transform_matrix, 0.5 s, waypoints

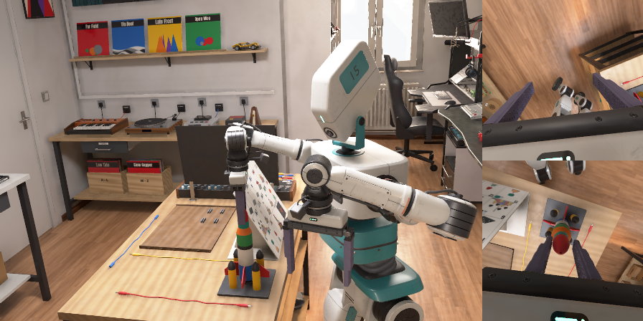R 421 -53 249, -1 0 -100, 36 93 0, 45. L 365 393 283, 0 0 -100, 70 -71 0, 128. Base. Camera 780 1282 890, -25 -92 -31, -96 29 -7
right matrix: -0.932 0.362 -0.006 0.421 0.362 0.932 0.000 -0.053 0.005 -0.002 -1.000 0.249; gripper: 0.045
left matrix: 0.714 0.700 -0.002 0.365 0.700 -0.714 -0.005 0.393 -0.005 0.002 -1.000 0.283; gripper: 0.128
base: 0.000 0.000 0.000

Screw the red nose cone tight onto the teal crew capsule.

right matrix: -0.934 0.358 -0.005 0.421 0.358 0.934 0.000 -0.053 0.005 -0.002 -1.000 0.249; gripper: 0.028
